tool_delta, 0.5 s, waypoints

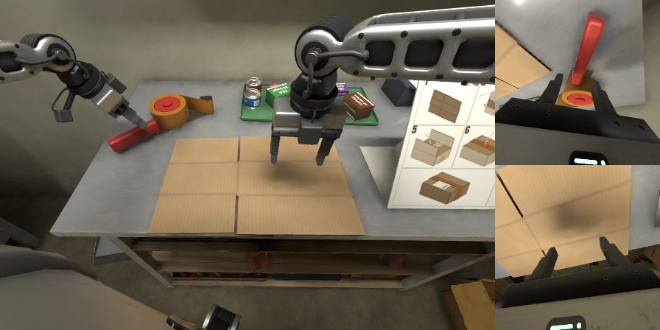R 99 329 297, 0 100 -1, 100 0 -5, 80. L -289 364 465, 30 91 29, -70 0 71, 54. Base. Head 20 50. Camera 1259, 0 77 64, 100 0 0

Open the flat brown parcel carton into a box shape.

R513464530500501499500 L500500500500499501500 B500500500 E501500
